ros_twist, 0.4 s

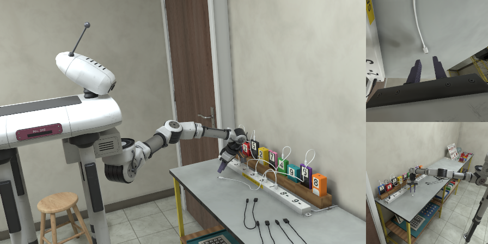R 809 294 55, -32 40 -86, -78 -62 0, 30. Base. Camera 29 -1390 822, 32 91 -26, 93 -35 -10

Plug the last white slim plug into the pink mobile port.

twist: {linear: {x: 0.001, y: -0.001, z: -0.032}, angular: {x: 0.00, y: 0.00, z: 0.00}}
gripper: {position: 0.030}
cmd_vel: {linear: {x: 0.000, y: 0.000}, angular: {z: 0.000}}
